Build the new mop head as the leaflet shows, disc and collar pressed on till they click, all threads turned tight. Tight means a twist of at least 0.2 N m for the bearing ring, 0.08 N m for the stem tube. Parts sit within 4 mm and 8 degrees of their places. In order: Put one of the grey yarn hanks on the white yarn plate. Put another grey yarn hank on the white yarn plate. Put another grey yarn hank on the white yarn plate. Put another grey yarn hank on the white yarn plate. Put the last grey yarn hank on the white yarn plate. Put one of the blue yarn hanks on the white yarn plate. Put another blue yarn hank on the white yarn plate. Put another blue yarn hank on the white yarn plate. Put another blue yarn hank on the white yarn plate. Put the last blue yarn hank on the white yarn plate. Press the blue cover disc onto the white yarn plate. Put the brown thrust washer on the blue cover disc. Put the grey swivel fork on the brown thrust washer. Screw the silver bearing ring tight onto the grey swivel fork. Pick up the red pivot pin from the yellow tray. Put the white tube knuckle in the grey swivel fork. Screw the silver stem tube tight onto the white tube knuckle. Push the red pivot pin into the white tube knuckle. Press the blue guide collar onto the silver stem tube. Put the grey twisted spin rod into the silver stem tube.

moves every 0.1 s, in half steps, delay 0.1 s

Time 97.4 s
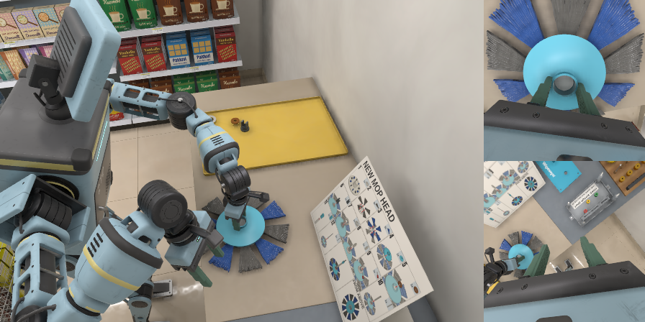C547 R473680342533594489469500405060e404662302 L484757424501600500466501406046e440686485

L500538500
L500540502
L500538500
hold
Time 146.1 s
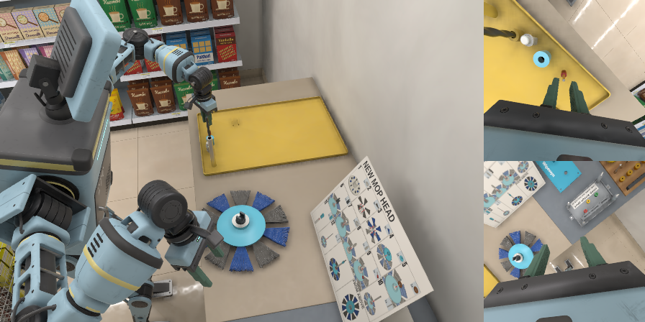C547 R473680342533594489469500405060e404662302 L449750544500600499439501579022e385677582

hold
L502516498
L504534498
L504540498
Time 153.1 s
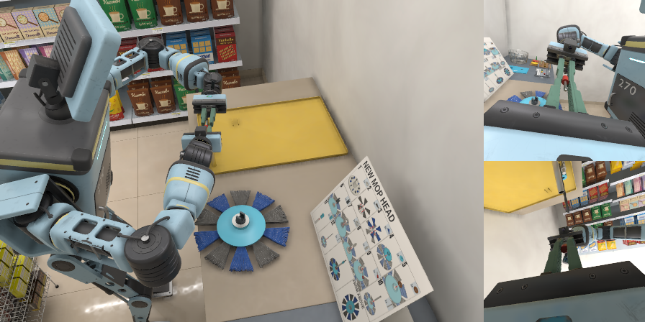C547 R459692469501534594400499501012e445665343 L461692473499500400400500501015e401683574

L502500528
L501500548
L500500560
R510516479 L498514558510498501500
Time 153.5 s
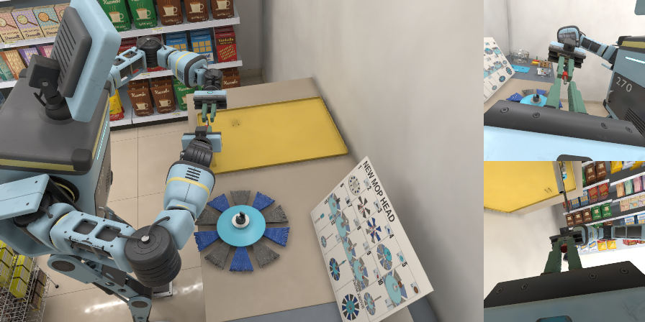C547 R460692469501533594400499501012e445665343 L461692481499500400400500501015e398683576

R527548438500498500500 L493538546530496502500
R537570408500496500500 L489554535544494503500
R539576401500496500500 L490560533548494501500e475468512
R537576402500496500500 L487560537548496501514e479468509
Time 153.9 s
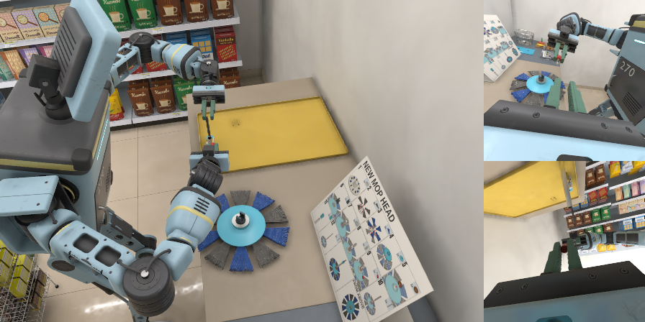C547 R465703455499534594400500500012e441680333 L460701491502523403400499498015e391680579

R537578404500496500500 L485560541548496501500
R537576406500496500500 L487558541548494501500
R539578405498496500500 L487560539548494503500
R539576405498496500500 L487558539548496503500
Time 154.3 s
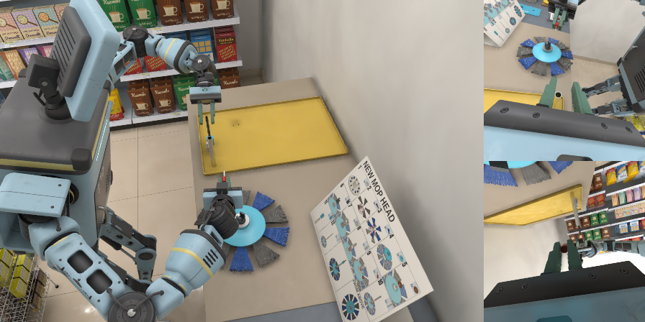C547 R474719434497534594400499497012e430697322 L457713500505556417400498493029e387675581

R539576405500496500500 L487560541548496503500
R537578404500496500500e481524491 L487560541548494503500
R537578406498496500500 L489558537548494503500
R529578430 L489558535550496504500e521482491
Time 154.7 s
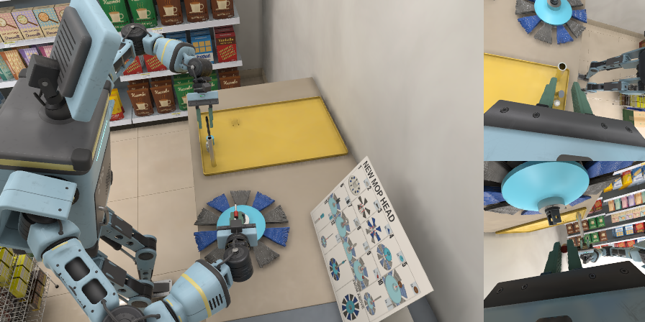C547 R482736413494534594400499494012e423704319 L454726508505581442401498488029e386672581

R518574471500498498500 L492558533550496504500e531480486
R508556501 L494560532548494503500e537484483
R504524506 L494560528546494505500
R502502502498500500500 L494560524544494505500
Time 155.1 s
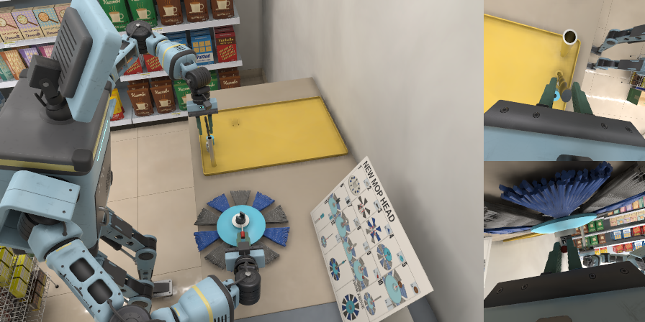C547 R486749407493534594400500492012e424710322 L452739515504597475401500484029e392669578

R498502500 L495564520540496507500
L497548514528496504500
L498522506514498501500
hold
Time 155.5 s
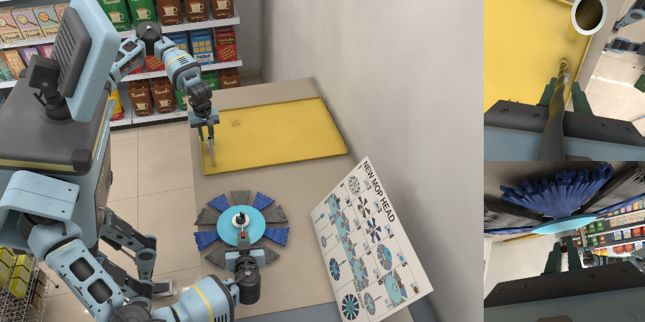C547 R486749406493534594400500492012e424710322 L452749518502600499402502481029e402668573

hold
hold
hold
hold
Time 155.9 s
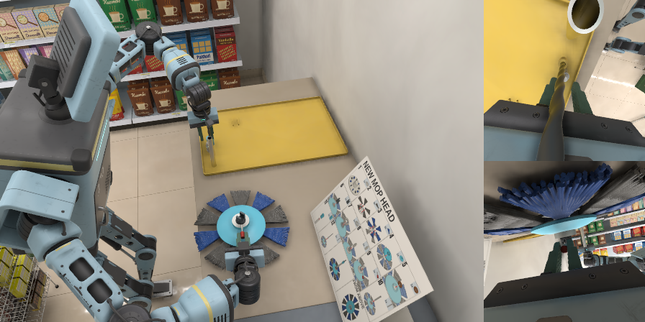C547 R486750407493534594400500492012e424710322 L451749518502600499402502481029e402668573

R504496502
hold
hold
hold
L496532504503488508500
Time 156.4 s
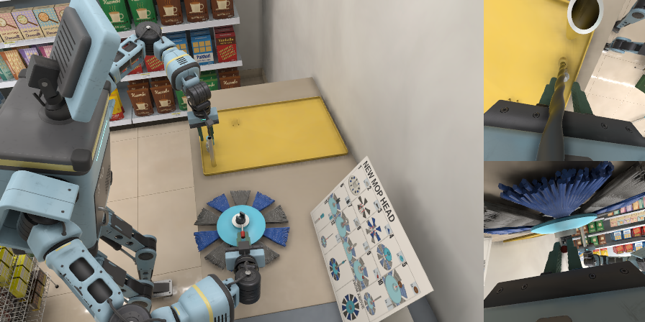C547 R486749407493534594400500492012e424710322 L451749518502600499402502481029e402668573

L496548506503478510500
L491562507505482510500
L487574509
L506504504500500500500
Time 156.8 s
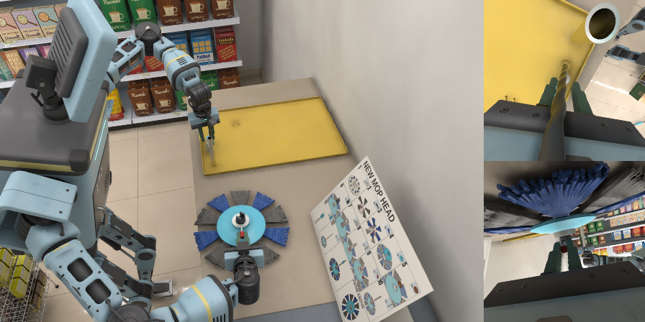C547 R485749406493534594400500492012e424710323 L452749518504600498404503471029e403668573

R508502505
L510504501
hold
hold
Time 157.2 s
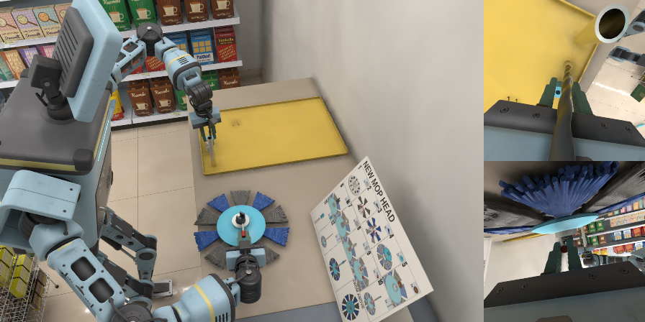C547 R486749407493534594400500492012e424710322 L454749518505600497404504472029e402669574

hold
L498482506502496506500
L495462508499494508497
L496466504486494501500e471488514
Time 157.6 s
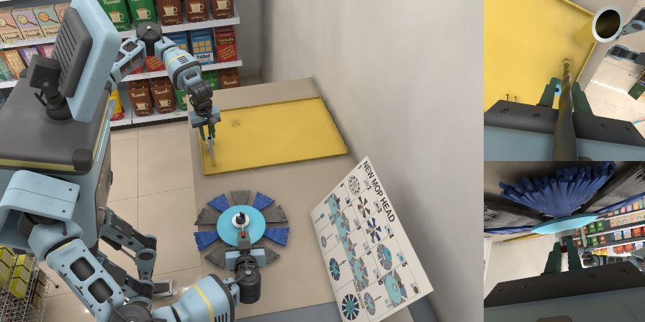C547 R486749407493534594400500492012e424710322 L453746519502600498405501470029e402668573

L494486502470496494500e448508528
L494500502465498491500
L494506504463500489500
L498502500463500487500
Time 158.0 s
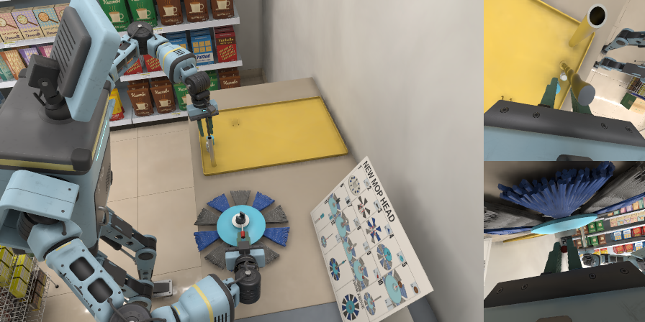C547 R486749407493534594400500492012e424710323 L452743519506597478405499468026e393669578

L496506500463500487500
L496508498463500489500
R500502500 L496514498463500489500
L498524494463500489500
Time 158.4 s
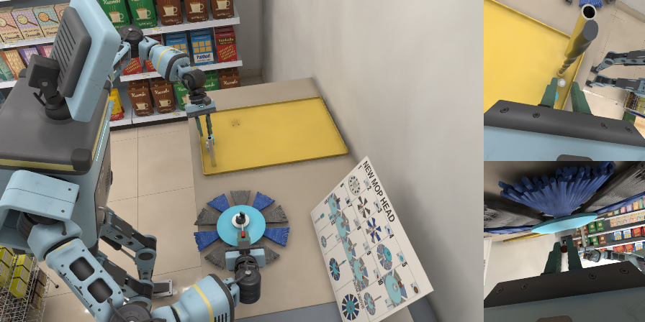C547 R486749407493534594400500492012e424710322 L451744519515586452405499468026e380675583

L503530490465500489500
L502522494478500492500
hold
L500502500
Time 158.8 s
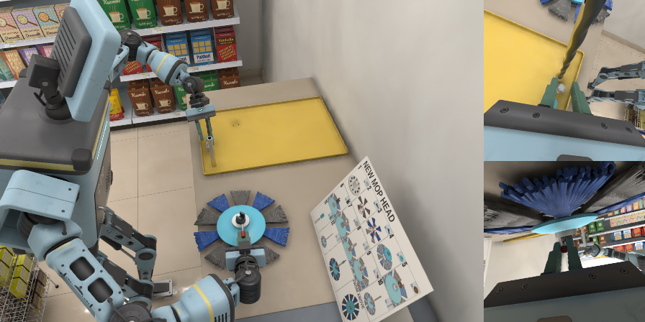C547 R486749407493534594400500492012e424710322 L451749518520574436405499468026e376680584

hold
hold
hold
hold
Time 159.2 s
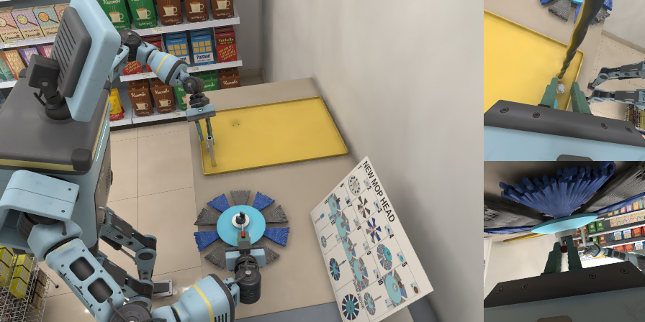C547 R486749407493534594400500492012e424710322 L451749518520574436405499468026e376680584

hold
hold
L500502500
L502512500498498498500
L502524500
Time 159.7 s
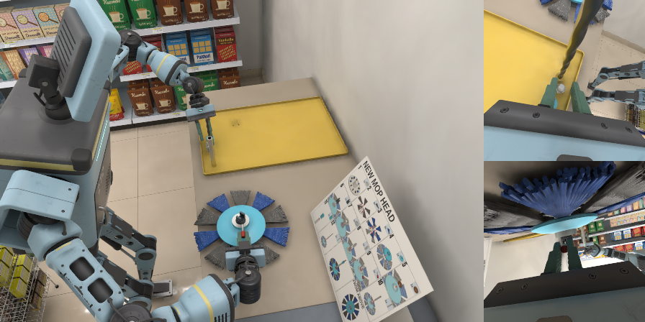C547 R486749407493534594400500492012e424710323 L451750518520574436405499469026e376680584

L500528500
L500522500500500498500
L500512500
L500504500
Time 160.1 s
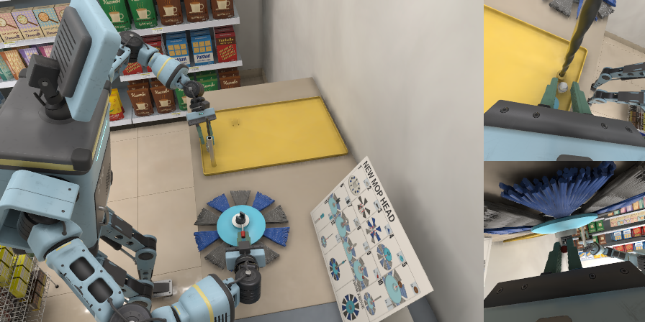C547 R486749407493534594400500492012e424710323 L451755518522573436405500468026e377681584

hold
L500500500500500500481
L500500500
hold
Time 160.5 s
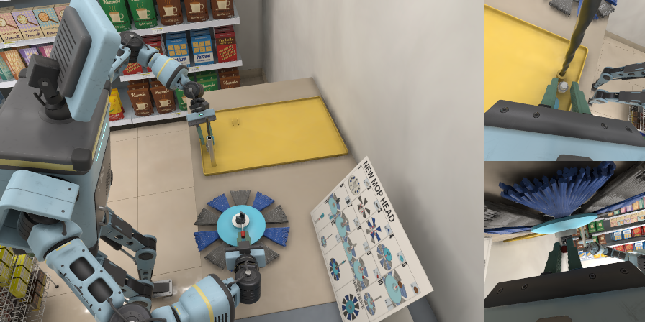C547 R486749407493534594400500492012e424710323 L451755518522573436405500468018e377681584

hold
L500496500
L500472504500500500495
L501446508
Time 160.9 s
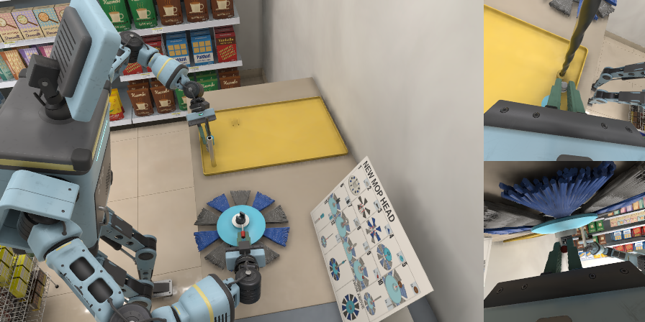C547 R486749407493534594400500492012e424710323 L451754518522573436405500468012e377681584

L517444515
L540458523e522482496
L569478523e553488488
L589496518e570498481
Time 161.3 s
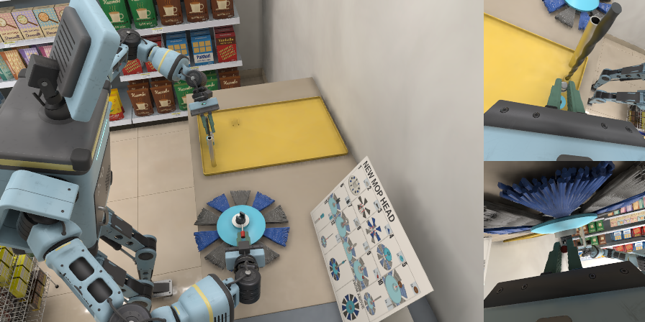C547 R486749407493534594400500492012e424710323 L457743522522573435405500468012e376678584

L594510497e588504470
L598514477500500500500
L595518467
L585524466
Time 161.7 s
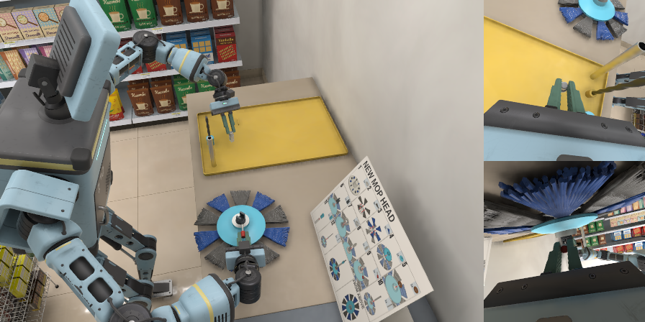C547 R486749407493535594400500492012e424710323 L478745521521573435405500468012e394679578

L554538478
L523546492
L506532500
hold
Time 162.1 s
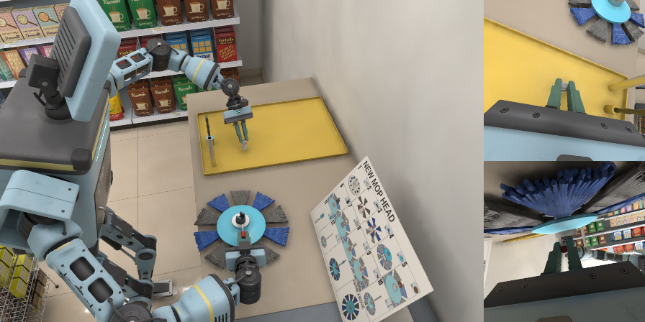C547 R486749407493534594400500492012e424710323 L488753517521573435405500468012e407684570

hold
hold
L500506500
L500512500
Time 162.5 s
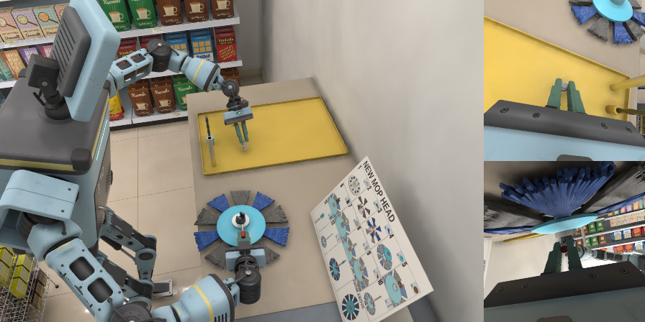C547 R486749407493534594400500492012e424710323 L488754517522573436405500468012e407684570

hold
L500504500500500500518
L498502500
hold
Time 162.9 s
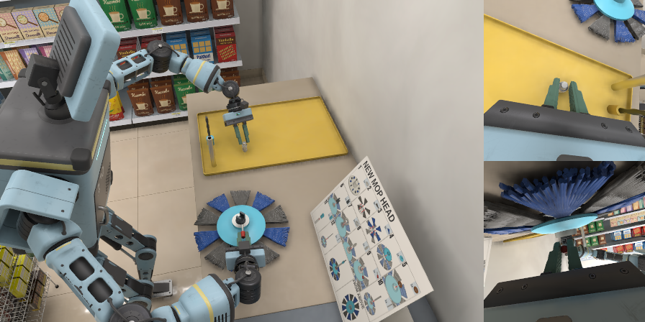C547 R486749407493534594400500492012e424710323 L488755517522573436405500468026e407685569

hold
hold
L500500500512498505500
L500498500525496510500e523458488
L500494500531496512500
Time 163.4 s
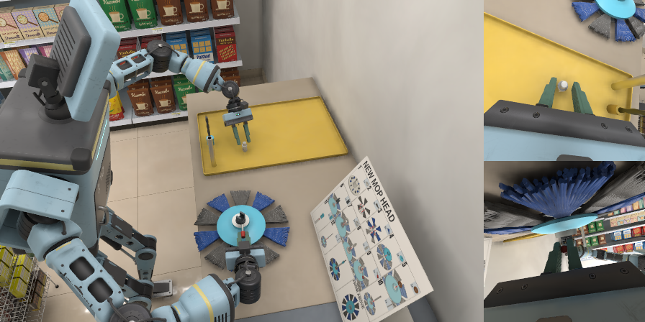C547 R486749407493534594400500492012e424710323 L488756517521576438405500467030e408684569

L500496502533496514500
L500496504533496514500
L500496504531496512500
L498496504531496512500
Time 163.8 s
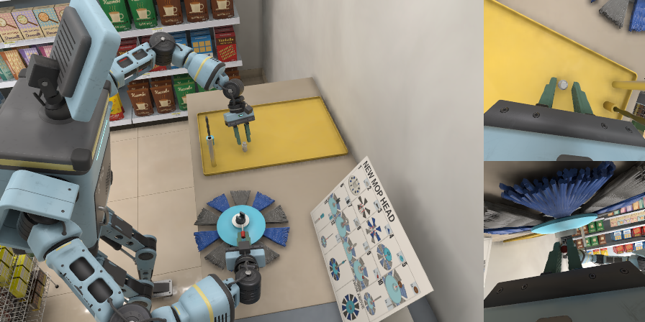C547 R486749407493534594400500492012e424710323 L488754517514590458407498464030e414674564

L498494502531496512500
L500492502531498512500e529480466
L500494504533498512500e529492466
L498494504533496512500e529496466
